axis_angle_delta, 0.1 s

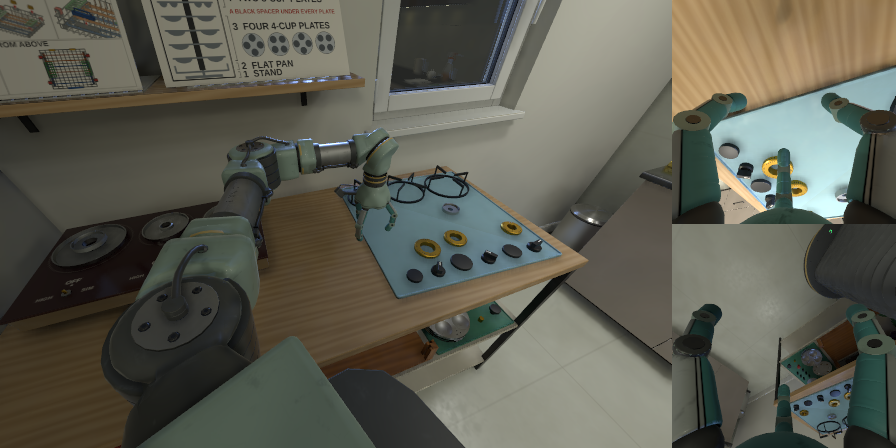R 346 -319 303, 0 0 -100, 0 100 0, 142, tips 0 -82 147, 71 41 147, -71 41 147. L 504 429 85, -1 0 -100, 21 98 0, 93, tips 0 55 147, 47 -27 146, -47 -27 147. Base. Head 50 40. Camera 79 66 559, 48 59 -65, 77 -64 0

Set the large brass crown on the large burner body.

right position: 0.0 0.0 0.0; rotation: -0.29 -0.96 0.02 0.1
left position: 6.2 -7.0 -1.1; rotation: -0.03 -0.03 -1.00 5.2; gripper: 9.4; thumb: 0.0 0.0 0.0; index: 0.0 0.0 0.0; middle: 0.0 0.0 0.0
base: 0.0 0.0 0.0
